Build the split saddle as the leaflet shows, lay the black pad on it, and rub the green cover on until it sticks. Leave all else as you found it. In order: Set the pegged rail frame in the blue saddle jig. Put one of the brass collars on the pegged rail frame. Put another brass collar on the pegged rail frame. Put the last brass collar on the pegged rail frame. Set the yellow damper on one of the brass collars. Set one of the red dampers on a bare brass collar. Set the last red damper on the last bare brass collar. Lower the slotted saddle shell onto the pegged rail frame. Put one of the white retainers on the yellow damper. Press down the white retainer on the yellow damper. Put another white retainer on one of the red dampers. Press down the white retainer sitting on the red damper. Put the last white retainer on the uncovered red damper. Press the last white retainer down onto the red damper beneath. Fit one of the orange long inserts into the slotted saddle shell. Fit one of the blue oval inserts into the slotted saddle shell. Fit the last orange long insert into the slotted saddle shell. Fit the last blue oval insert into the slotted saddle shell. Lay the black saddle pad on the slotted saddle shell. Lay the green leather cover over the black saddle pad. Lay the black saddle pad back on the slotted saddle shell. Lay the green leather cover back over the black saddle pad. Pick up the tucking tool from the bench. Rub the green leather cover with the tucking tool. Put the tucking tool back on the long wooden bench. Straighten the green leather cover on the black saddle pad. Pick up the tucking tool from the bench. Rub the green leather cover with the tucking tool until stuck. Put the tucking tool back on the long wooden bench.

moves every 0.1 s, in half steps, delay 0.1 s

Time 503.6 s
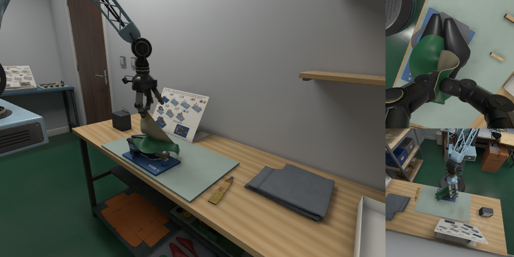C521 R450564475501600504529496596000t500480679i530624657m500497663r470625657e375414437

R551454483494500501500e507500500
R558454480494500501500e514500497
R561454475494500501500e519502496
R565454472494500501500e524502496
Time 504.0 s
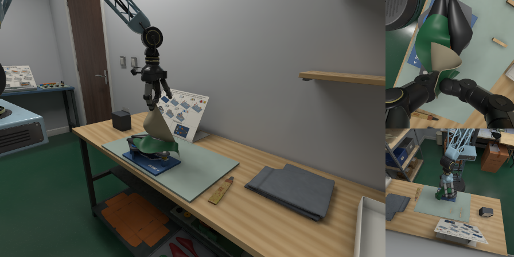C521 R462554470500600501529499596000t500480679i530624657m500497663r470625657e378413436

R565456472e527502496
R565460468e529502495
R566464464
R567468462
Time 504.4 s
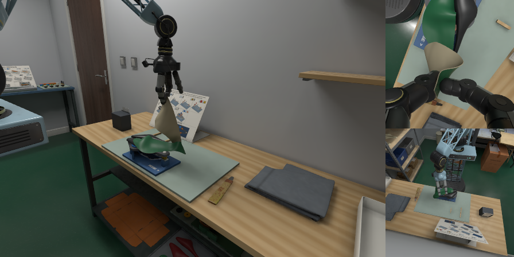C521 R476545463500600499529501596000t500480679i530624657m500497663r470625657e384413435

R568472460
R566478459
R557490463
R545502467e530512505
